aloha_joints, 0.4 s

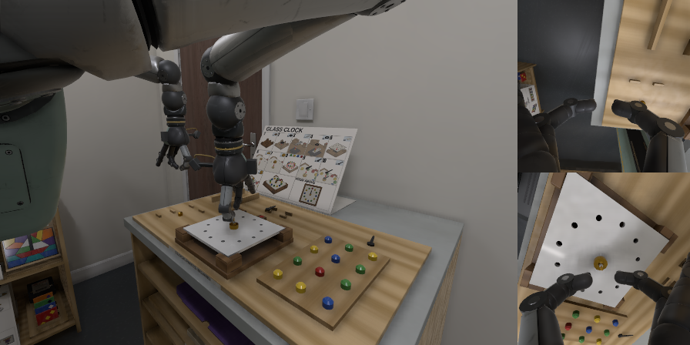R joints 109 21 -105 122 -71 3 156, 432 -34 85, 12 7 -99, 82 56 14, 26, tips 0 -23 129, 23 103 129, 0 21 131, -23 103 129. L joints 133 51 -135 113 -71 20 -122, 485 324 126, 0 -1 -100, 7 -100 1, 18, tips 0 19 129, 23 -103 129, 0 -17 130, -23 -102 129. Torso joints 706. Base. Camera 93 -452 303, 69 69 -22, 71 -71 0
[2.324, 0.890, -2.356, 1.968, -1.246, 0.353, -2.121, 0.14, 0.000, 0.019, 0.129, 0.023, -0.103, 0.129, 0.000, -0.017, 0.130, -0.023, -0.102, 0.129, 1.906, 0.366, -1.830, 2.133, -1.239, 0.056, 2.727, 0.21, 0.000, -0.023, 0.129, 0.023, 0.103, 0.129, 0.000, 0.021, 0.131, -0.023, 0.103, 0.129, 0.706, 0.000, 0.000, 0.000]

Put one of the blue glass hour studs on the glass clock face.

[2.324, 0.889, -2.355, 1.970, -1.246, 0.353, -2.118, 0.14, 0.000, 0.019, 0.129, 0.023, -0.103, 0.129, 0.000, -0.016, 0.130, -0.023, -0.103, 0.129, 1.906, 0.416, -1.837, 2.165, -1.239, 0.050, 2.683, 0.18, 0.000, -0.021, 0.129, 0.023, 0.102, 0.129, 0.000, 0.018, 0.131, -0.023, 0.103, 0.129, 0.706, 0.000, 0.000, 0.000]
